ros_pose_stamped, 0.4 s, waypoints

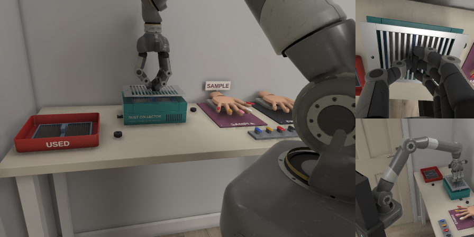R 670 -198 131, 1 -4 -100, -51 -86 3, 9, tips 0 -17 175, 30 6 178, 0 15 178, -30 9 178. Base. Camera 31 415 347, 60 -71 -37, -75 -66 6
pose: {position: {x: 0.6705, y: -0.1984, z: 0.1305}, orientation: {x: 0.964, y: -0.264, z: 0.009, w: 0.020}}
gripper: {position: 0.0089}
thumb: {thumb_x: 0.0000, thumb_y: -0.0173, thumb_z: 0.1753}
index: {index_x: 0.0303, index_y: 0.0058, index_z: 0.1776}
middle: {middle_x: 0.0000, middle_y: 0.0149, middle_z: 0.1783}
ring: {ring_x: -0.0303, ring_y: 0.0090, ring_z: 0.1776}
base: {forward: 0.0000, left: 0.0000, turn_left: 0.000}

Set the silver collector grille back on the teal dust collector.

pose: {position: {x: 0.6709, y: -0.1983, z: 0.1223}, orientation: {x: 0.964, y: -0.265, z: 0.009, w: 0.020}}
gripper: {position: 0.0000}
thumb: {thumb_x: 0.0000, thumb_y: -0.0077, thumb_z: 0.1713}
index: {index_x: 0.0303, index_y: 0.0048, index_z: 0.1766}
middle: {middle_x: 0.0000, middle_y: 0.0039, middle_z: 0.1733}
ring: {ring_x: -0.0303, ring_y: 0.0035, ring_z: 0.1751}
